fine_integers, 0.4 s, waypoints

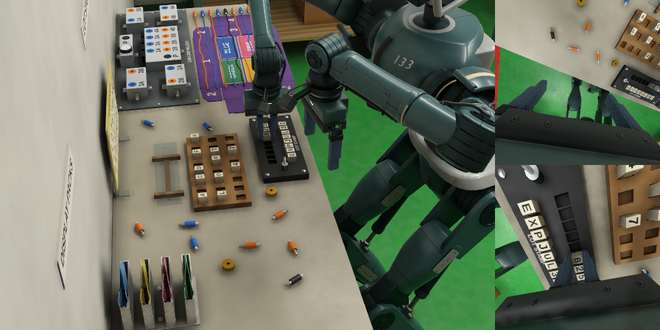R 357 -152 35, 0 -1 -100, 98 -18 0, 19. L 360 188 239, 0 0 -100, 0 -100 0, 110. Base. Camera 830 1209 1083, -23 -75 -62, -95 31 -2
35666,-15198,3540,24107,20050,-20,1873,36042,18751,23921,31415,14,2,11000,0,0,0

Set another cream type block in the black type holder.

35677,-15199,3514,24104,20056,-23,3173,36038,18755,23922,31414,15,2,11000,-17,-9,0
